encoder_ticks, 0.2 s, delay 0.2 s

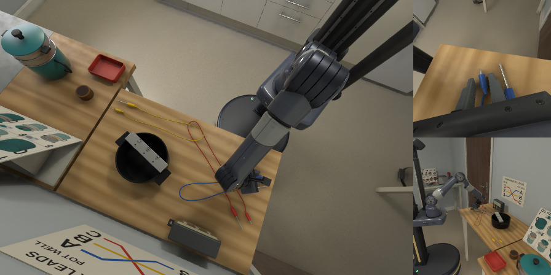R joints -4 58 73 29 82 32, 474 136 17, -50 44 -74, 66 76 0, 26. Torso joints 498. Base. Camera 696 -11 751, -27 -14 -95, -67 74 7
2001,2713,2878,2374,2980,2415,26,498,0,0,2048

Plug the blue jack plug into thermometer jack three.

2002,2713,2878,2373,2981,2416,0,498,0,0,2048
